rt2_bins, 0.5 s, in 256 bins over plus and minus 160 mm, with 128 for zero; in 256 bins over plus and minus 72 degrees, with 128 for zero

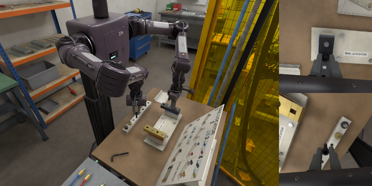R 282 -44 115, 0 0 -100, -84 -55 0, 15. L 442 140 107, 0 -2 -100, 1 -100 2, 15. Base. Camera 657 -591 772, -43 67 -61, 84 54 0

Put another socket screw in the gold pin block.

0 174 116 154 128 127 234 255 128 128 128 128 128 128 255 128 128 128
